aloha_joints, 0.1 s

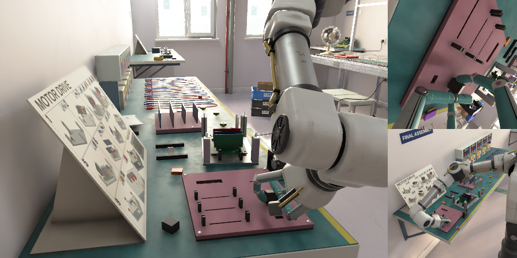R joints 81 -6 -119 60 -98 106 -14, 468 -53 25, -7 -73 -68, -10 -67 73, 31, tips 0 34 176, 16 6 199, -15 6 199. Torso joints 421. Base. Camera 762 423 361, -25 -91 -32, -96 27 -1
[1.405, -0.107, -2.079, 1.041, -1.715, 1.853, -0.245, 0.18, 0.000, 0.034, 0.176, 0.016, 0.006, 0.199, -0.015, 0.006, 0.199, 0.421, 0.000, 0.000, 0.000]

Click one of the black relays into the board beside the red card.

[1.396, -0.120, -2.076, 0.996, -1.705, 1.859, -0.293, 0.10, 0.000, 0.034, 0.176, 0.004, 0.005, 0.196, -0.004, 0.004, 0.196, 0.421, 0.000, 0.000, 0.000]
